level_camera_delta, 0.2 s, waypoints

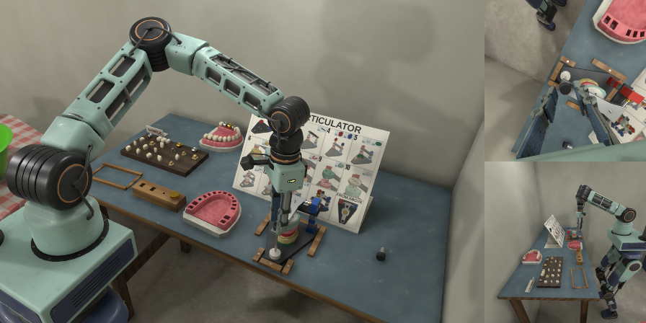R 94 606 647, -1 100 0, -26 0 96, 34. Base. Camera 1586, 1 56 83, 100 -1 0

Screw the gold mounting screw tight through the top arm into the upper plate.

R493481505500492500500
